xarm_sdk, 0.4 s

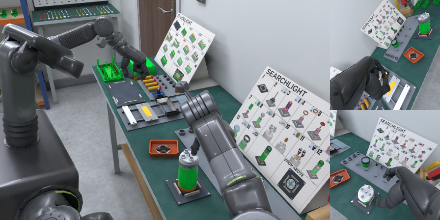R 486 -90 989, -7 33 -94, 100 -3 -8, 67, tips 15 6 124, 24 88 125, 6 88 125, -10 40 66, -21 39 59. L 493 349 1007, 0 0 -100, -77 64 0, 4, tips 17 -34 106, 18 -60 108, 6 -45 63, -11 -43 56, -22 -42 51. Base. Camera 33 -610 1533, 44 72 -53, 85 -52 0
right.set_servo_cartesian([485.8, -89.6, 988.5, -175.0, -19.0, 86.5])
right.set_gripper_position(595)
right.move_thumb(15.1, 5.9, 124.1)
right.move_index(24.1, 88.3, 125.4)
right.move_middle(6.0, 87.9, 125.3)
right.move_ring(-9.7, 40.3, 65.9)
right.move_little(-21.2, 39.5, 59.0)
left.set_servo_cartesian([493.3, 349.0, 1007.2, 179.9, -0.1, -129.9])
left.set_gripper_position(33)
left.move_thumb(17.2, -33.5, 105.8)
left.move_index(18.1, -59.6, 107.8)
left.move_middle(6.3, -44.7, 62.6)
left.move_ring(-10.5, -43.1, 55.8)
left.move_little(-22.0, -41.7, 50.8)
base.move(0.0, 0.0, 0.0)

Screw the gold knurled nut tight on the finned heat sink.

right.set_servo_cartesian([492.8, -104.5, 965.7, -171.6, -42.8, 94.3])
right.set_gripper_position(597)
right.move_thumb(15.2, 6.1, 124.1)
right.move_index(24.1, 88.0, 125.4)
right.move_middle(6.0, 87.6, 125.3)
right.move_little(-21.0, 39.5, 59.2)
left.set_servo_cartesian([490.8, 324.2, 1006.4, 180.1, 0.2, -126.6])
left.set_gripper_position(0)
left.move_thumb(18.5, -39.6, 102.7)
left.move_index(19.3, -52.8, 103.7)
left.move_middle(6.2, -44.8, 63.2)
left.move_ring(-10.7, -43.3, 55.6)
left.move_little(-21.6, -41.7, 50.7)
base.move(-0.2, -0.1, 0.0)
